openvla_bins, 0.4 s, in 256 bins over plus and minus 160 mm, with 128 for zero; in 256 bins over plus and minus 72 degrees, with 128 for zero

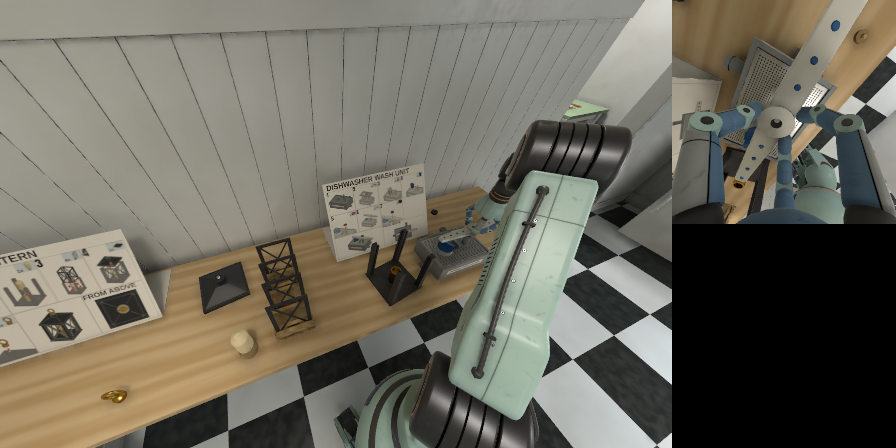R 494 20 792, -1 66 75, 32 71 -63, 39, tips 0 -35 146, 20 12 145, -21 13 145. Base. Camera 724, 0 -70 -71

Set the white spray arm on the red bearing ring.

128 133 133 128 128 128 43 128 128 128 128 128 128 128 128 128 128 128 128
